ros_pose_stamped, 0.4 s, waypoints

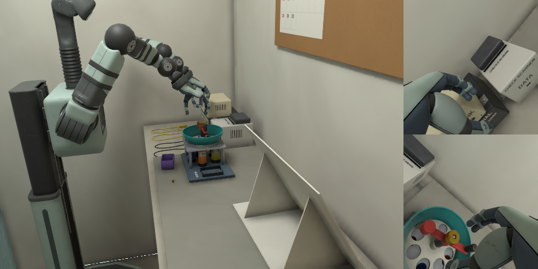R 480 -24 232, 1 0 -100, 97 -22 1, 58, tips 12 4 104, 20 74 105, 5 75 105, -8 34 55. L 540 260 196, 1 0 -100, -100 1 -1, 45, tips 12 -10 105, 20 -68 105, 6 -68 105, -9 -34 55. Base. Camera 288 -1310 620, 15 93 -35, 98 -18 -5
right_pose: {position: {x: 0.4796, y: -0.0240, z: 0.2318}, orientation: {x: 0.782, y: 0.623, z: 0.002, w: 0.003}}
right_gripper: {position: 0.0580}
right_thumb: {thumb_x: 0.0125, thumb_y: 0.0041, thumb_z: 0.1042}
right_index: {index_x: 0.0196, index_y: 0.0744, index_z: 0.1049}
right_middle: {middle_x: 0.0054, middle_y: 0.0750, middle_z: 0.1052}
right_ring: {ring_x: -0.0082, ring_y: 0.0335, ring_z: 0.0550}
left_pose: {position: {x: 0.5400, y: 0.2601, z: 0.1963}, orientation: {x: -0.705, y: 0.710, z: -0.002, w: 0.003}}
left_gripper: {position: 0.0448}
left_thumb: {thumb_x: 0.0122, thumb_y: -0.0105, thumb_z: 0.1048}
left_index: {index_x: 0.0198, index_y: -0.0681, index_z: 0.1052}
left_middle: {middle_x: 0.0058, middle_y: -0.0677, middle_z: 0.1052}
left_ring: {ring_x: -0.0085, ring_y: -0.0338, ring_z: 0.0551}
base: {forward: 0.0000, left: 0.0000, turn_left: 0.000}

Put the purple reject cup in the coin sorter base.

right_pose: {position: {x: 0.4427, y: -0.0221, z: 0.2198}, orientation: {x: 0.606, y: 0.796, z: 0.002, w: 0.004}}
right_gripper: {position: 0.0583}
right_thumb: {thumb_x: 0.0126, thumb_y: 0.0039, thumb_z: 0.1041}
right_index: {index_x: 0.0202, index_y: 0.0744, index_z: 0.1047}
right_middle: {middle_x: 0.0054, middle_y: 0.0749, middle_z: 0.1053}
right_ring: {ring_x: -0.0082, ring_y: 0.0335, ring_z: 0.0551}
left_pose: {position: {x: 0.5401, y: 0.2601, z: 0.1961}, orientation: {x: -0.705, y: 0.710, z: -0.002, w: 0.004}}
left_gripper: {position: 0.0451}
left_thumb: {thumb_x: 0.0123, thumb_y: -0.0106, thumb_z: 0.1048}
left_index: {index_x: 0.0198, index_y: -0.0677, index_z: 0.1053}
left_middle: {middle_x: 0.0057, middle_y: -0.0677, middle_z: 0.1051}
left_ring: {ring_x: -0.0085, ring_y: -0.0337, ring_z: 0.0550}
